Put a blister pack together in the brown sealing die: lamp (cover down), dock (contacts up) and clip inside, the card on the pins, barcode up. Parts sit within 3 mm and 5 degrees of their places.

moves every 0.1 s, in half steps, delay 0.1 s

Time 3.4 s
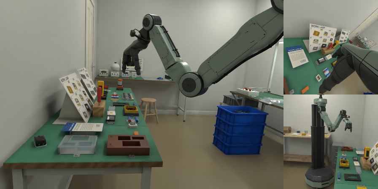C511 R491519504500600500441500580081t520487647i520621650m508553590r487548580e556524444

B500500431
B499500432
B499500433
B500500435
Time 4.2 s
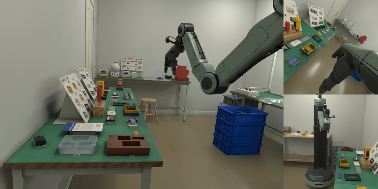C511 R549519547500600500477500597081t520487647i520621650m508553590r487548580e586524466

B500500448
B500500451
B500500455
B500500459
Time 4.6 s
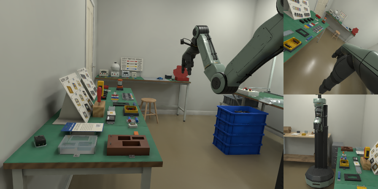C511 R576519557500600500493500600081t520487647i520621650m508553590r487548580e599524471

B500500463
R498498499 B500500467
B500500472
B500500476
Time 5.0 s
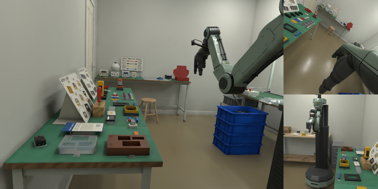C511 R595518561500600500504500600081t520487647i520621650m508553590r487548580e610524473

B500500481
R498500499 B500500486
R496500499 B500500491
B500500495
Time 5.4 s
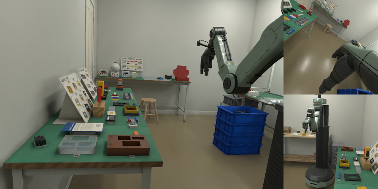C511 R604518562500600500510500600081t520487647i520621650m508553590r487548580e615524474

B502500501
B507500507
B513500512
B520500518
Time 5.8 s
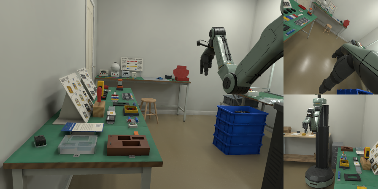C511 R603518564500600500509500600081t520487647i520621650m508553590r487548580e615524475

B527501524
B532501529
B537501532
B543501536
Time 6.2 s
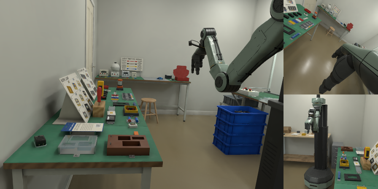C511 R590518575500600500501500600081t520487647i520621650m508553590r487548580e609524486

B548502541
R498502503 B552502545
B555502547
R497502501 B558503549
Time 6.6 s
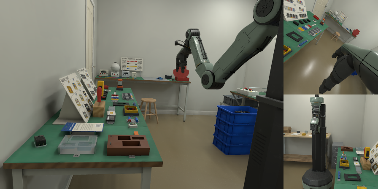C511 R566518590500600500488500599081t520487647i520621650m508553590r487548580e597524504

B560503552
B562503552
B563503553
B564503554
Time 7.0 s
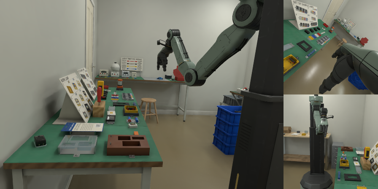C511 R534518605500600500472500596081t520487647i520621650m508553590r487548580e579524525

B563503554
B562503554
B560503552
B558503550
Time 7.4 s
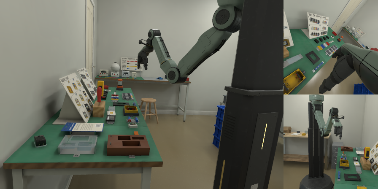C511 R499519615500600500456500590081t520487647i520621650m508553590r487548580e557524543

B555503546
B551503543
B547502539
B543502535
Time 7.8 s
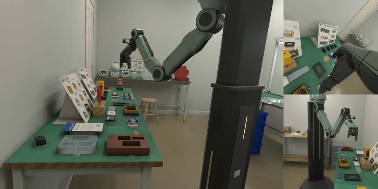C511 R467519619500600500444500583081t520487647i520621650m508553590r487548580e535524556

B537502531
B531502526
B526501520
R503498499 B520501515
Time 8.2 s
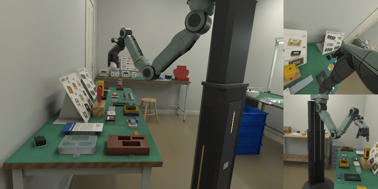C511 R446519618500600500436500577081t520487647i520621650m508553590r487548580e518524563

R506498502 B514501511
B507501507
hold
hold
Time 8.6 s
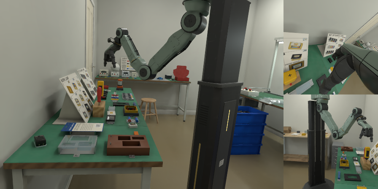C511 R441519620500600500434500575081t520487647i520621650m508553590r487548580e513524566

B500500501
B502500509
B503500524
R496502499 B504500536
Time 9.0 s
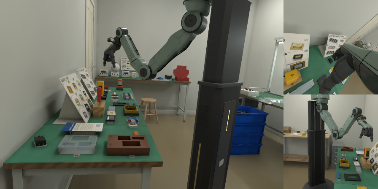C511 R440518618500600500434500575081t520487647i520621650m508553590r487548580e512524566

B505500539
B505500532
B502500517
R504500505
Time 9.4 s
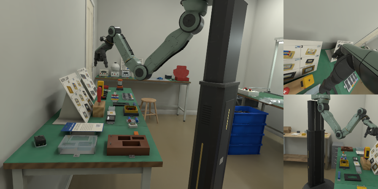C511 R427519602500600500426500567081t520487647i520621650m508553590r487548580e505524559

hold
hold
hold
hold
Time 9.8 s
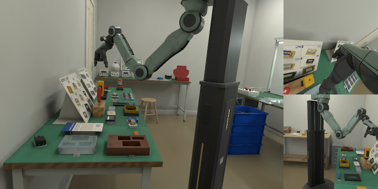C511 R428518603500600500425500567081t520487647i520621650m508553590r487548580e505524559

hold
hold
hold
hold
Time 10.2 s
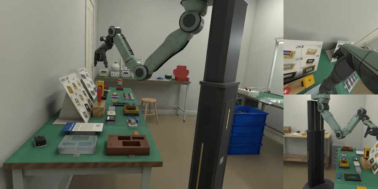C511 R427519603500600500425500567081t520487647i520621650m508553590r487548580e505524559

hold
R500494500e500494500
R500478500e500480500
R500466500e500466500
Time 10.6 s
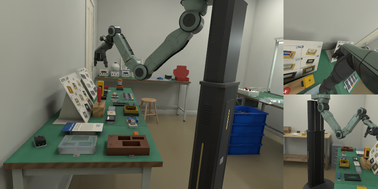C511 R427518602500600500425500567081t520487647i520621650m508553590r487548580e505524559

R500464500e501462498
R500472500e503472499
hold
hold
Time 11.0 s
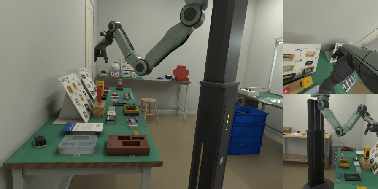C511 R427511602500600500425500567081t520487647i520621650m508553590r487548580e505516559

R500500500
hold
hold
R509504490500502500500t500502500i500499500
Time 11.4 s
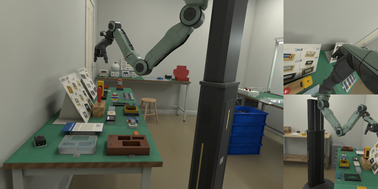C511 R427511602500600500425500567081t520487647i520621650m508553590r487548580e505516559

R522510478t500505501i500496500
R538520461499506502500t500508501i500494500
R552526444498508503500t500509501i500494499
R563532432498510503500t500510500
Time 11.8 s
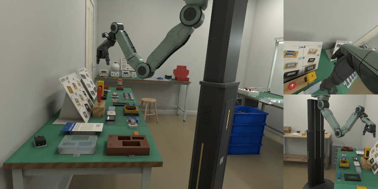C511 R433514596499600500428499569069t520494649i520611652m508553590r487548580e508521555

R569536426498510503500t500510500
R570538424498510503500t500510500i500497499
R567538425495512504500t500509499i500494500
R566540424493512503500t500510493i500491495
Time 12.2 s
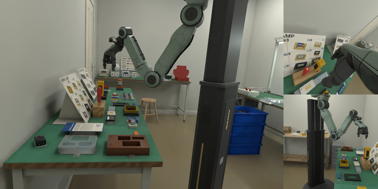C511 R448522579494600499434497575054t520507649i520607650m508553590r487548580e522532544

R565540421493510503500t501511485i500490489
R564540420492510504500t501509484i501491485
R559542419492512504500t501505488i502492486
R554542416492512504500t501506494i502491492
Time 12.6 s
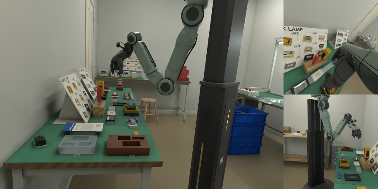C511 R461529564490599495439498580034t521520635i520594639m508553590r487548580e541540533

R551542414491510506500t501508497i502491496
R548544411488512507500t501509499i501491499
R543544411488512507500t500507500
R534542414490510508500t500505500
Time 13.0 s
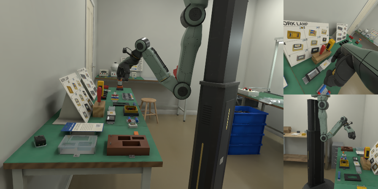C511 R472539545485598490447500585020t522529629i523582630m508553590r487548580e562544526

R527542417492510509500t500499498i501494498m500500499r500500499
R521542415492510509500t500496500i500499500m500500501r499500500
R515540414490510508500t500500501m500500501r499500500
R508542414490510508500t500503499i500498499m500500499r500500499
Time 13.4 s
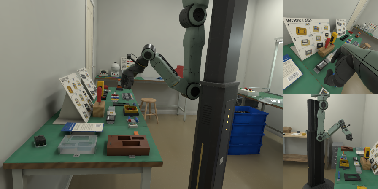C511 R479549524476596487456501590016t522530628i523578630m508552590r486548579e576544529

R498542410490510508500t501511496i502490496m500500496r501500497
R492544405492512509500t500501500i500501501m500500501r501500501
R483544404492512509500i499505502m500500502
R474544403492510509500r500500502
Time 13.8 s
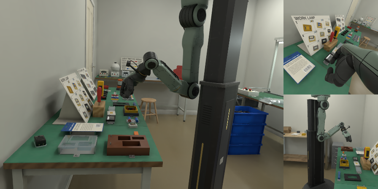C511 R478558504467593484464503593009t522536627i524575629m508552589r487548579e575544532

R464542403493510507500
R456540405492510504500
R453538405494510501500
R453538405497508498500
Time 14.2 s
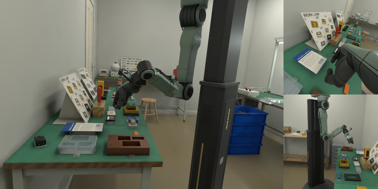C511 R470567483461591483472506596013t522534629i523579630m508552590r487548580e564544523

R452536407498508492500
R454534411500510486500
R459528424503508481500
R464524432505506479500
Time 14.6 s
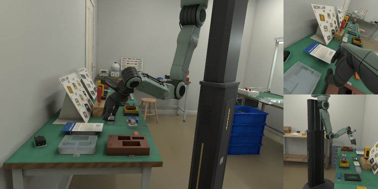C511 R460576463467594487480506598013t522533629i523579630m508552590r487548580e548540505

R469520443505506479500
R474518453506504477500
R476516460507504476500
R479512467507504476500
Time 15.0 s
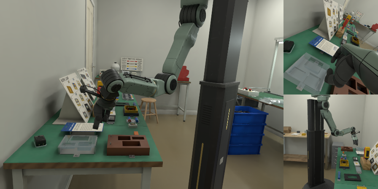C511 R454581451483598493485504599013t522533629i523579630m508552590r487548580e533531489

R482510473508502477500
R486510481507500483500
R492508487503500488500
R497504493
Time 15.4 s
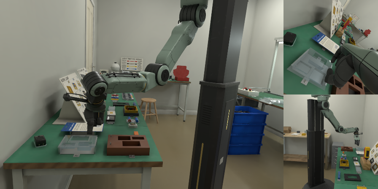C511 R451584446498600500487500599013t522533629i523579630m508552590r487548580e521519478

hold
R500498500500500500500
hold
R500500500
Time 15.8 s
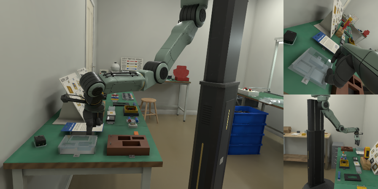C511 R451584445500600500488500599013t522533629i523579630m508552590r487548580e519517476

hold
hold
R496500509500502500500
R492500523500504500500
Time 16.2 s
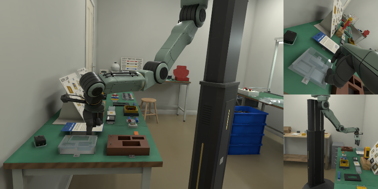C511 R451584445500600500488500599013t522533629i523579630m508552590r487548580e519517476

R483502544500508500500
R474502564500514500500
R469502578500516500500
R465502587500518500500
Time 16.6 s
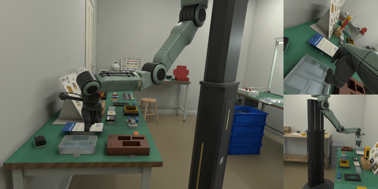C511 R446584456500600500496500600013t522533629i523579630m508552590r487548580e517518481

R463504591500518500500
R462502588500518500500
R465504587500518500500
R466502583502516501500
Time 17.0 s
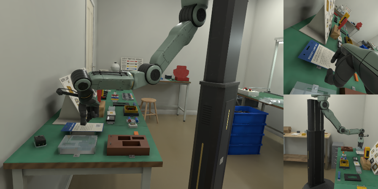C511 R439585474500600499508500600013t522533629i523579630m508552590r487548580e512520490

R472502570502514501500
R478502555500512500500
R484500538
R490498522502504501500
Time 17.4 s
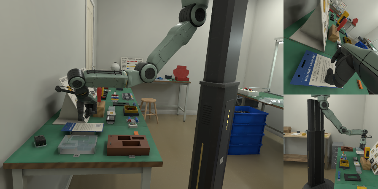C511 R432586490501600499519501598013t522533629i523579630m508552590r487548580e507519497

R498500511
hold
hold
hold
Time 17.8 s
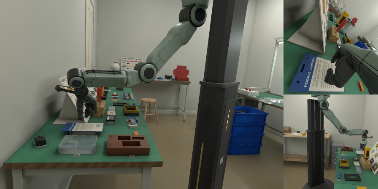C511 R431585493500600500521500598013t522533629i523579630m508552590r487548580e506519498

B500500503
B500500513
B499500526
R499500497 B499500538
R501500496 B499500548
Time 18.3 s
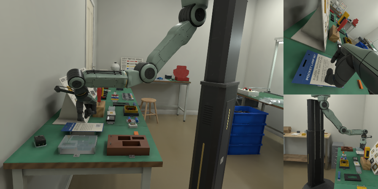C511 R432585487500600500517500599013t522533629i523579630m508552590r487548580e507519495

B499500554
B498500556
B498500554
B499500549
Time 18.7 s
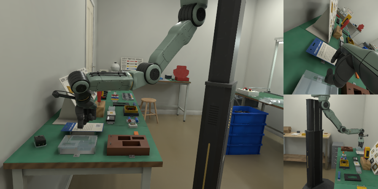C511 R438586466500600500503500600013t522533629i523579630m508552590r487548580e511519483

B499500541
B499500530
B500500517
R499498504
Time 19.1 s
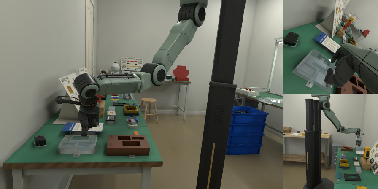C511 R447586444500600500488500599013t522533629i523579630m508552590r487548580e516519474

hold
R499500502
hold
hold
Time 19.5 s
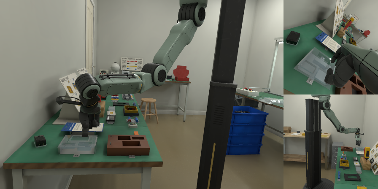C511 R447585444500600500487500599013t522533629i523579630m508552590r487548580e517519473

hold
hold
hold
hold
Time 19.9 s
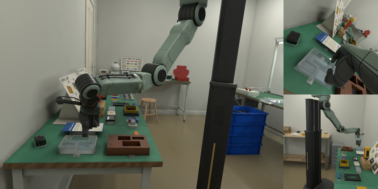C511 R447585443500600500487500599013t522533629i523579630m508552590r487548580e517519473

hold
R496510499
R490524501
R487538501
R487546501
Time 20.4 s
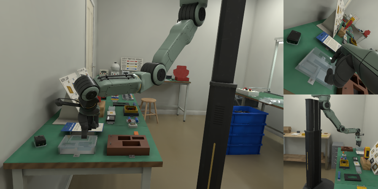C511 R446588444500600500487500599013t522533629i523579630m508552590r487548580e515518473

R493536500
R500522500
R500510500
hold
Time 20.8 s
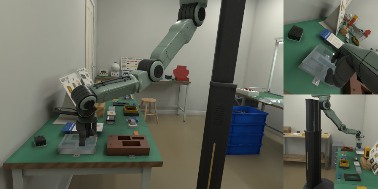C511 R444596443500600500488500599013t522534629i523579630m508552590r487548580e512515470

hold
hold
Rt501500500
Rt501501500i500498500
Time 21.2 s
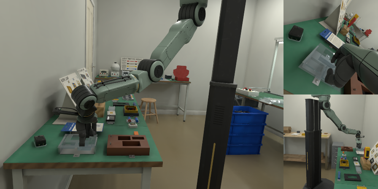C511 R444596443500600499487501599013t521534628i523579630m508552590r487548580e512515471

Rt501505500i501495500
hold
Ri501495500
Ri500495500
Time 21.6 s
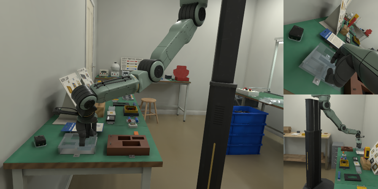C511 R444596443500600499487501599009t522536629i524575630m508552590r487548580e512515471

Ri500495500
Rt500499500i500495500
Ri500499500
Rt501503499i501497498m500500498r500500498
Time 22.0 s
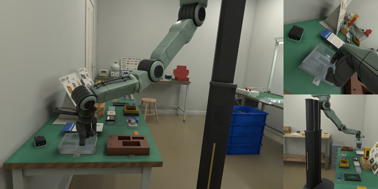C511 R444596444500600499487501599004t522538628i524570631m508552590r487548580e512515471

Rt501507497i501495496m500499496r500500496
Rt501508497i501494496
Rt501509497i501492496m500500496r500500496
Rm500500496r500500497
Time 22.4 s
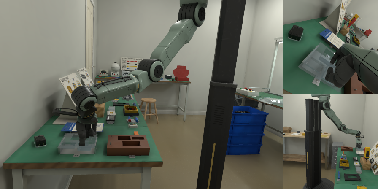C511 R444596444500600499487501599003t522539628i524569630m508552586r487548576e512515471

Rm500500496r500500497
Ri502491496m500500496r500500497
R502498501
R500488500m500500496r500501497
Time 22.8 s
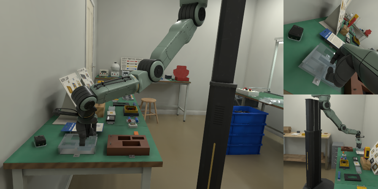C511 R444596444500600500487500599002t522539628i524569631m508552581r487548572e512515471

R500472500
R501448498500496500500
R504432501500492500500m500502498r499501498
R511450502500482500500
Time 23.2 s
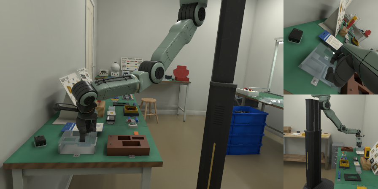C511 R444590443500600500486500599002t522539628i525569631m508552577r487549570e514517472

R515478503502472501500
R518496505502466501500r500502499
R518500505500462500500
R519502503500462500500
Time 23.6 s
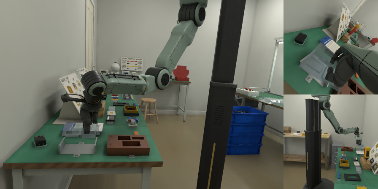C511 R447583444500600500471500596003t522539628i525569631m508554576r486550568e522525478

R519500503500464500500
R518500505500464500500
R518502505500464500500
R519502503500464500500
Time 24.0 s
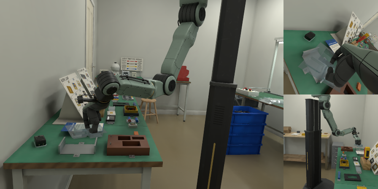C511 R452583445500600500442500581003t522539628i525569631m508554576r486552567e532532485

R519500503500464500500
R519500503500464500500
R518500502500464500500
R517500504499464502500
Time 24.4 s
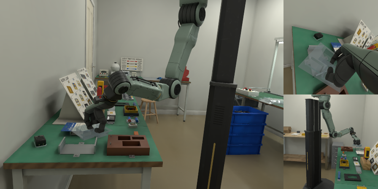C511 R456583446500600500421500562003t522539628i525569631m508554576r486552567e540537493

R518502505499464502500
R519502503500464500500
R519500503500464500500
R518500505498464499500
